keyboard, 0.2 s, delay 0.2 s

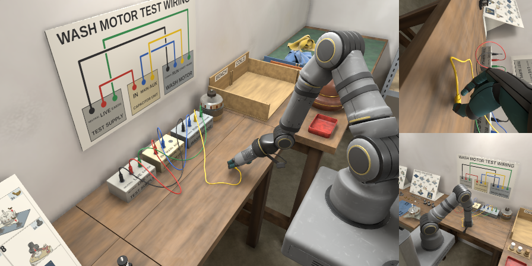R 123 721 774, -26 83 49, -91 -4 -42, 10, tips 13 23 104, 13 55 105, 6 36 62. Base. Camera 742, 0 60 80, 100 0 0

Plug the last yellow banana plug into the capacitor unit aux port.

> x1 thumb 0 2 0 index 0 -2 0
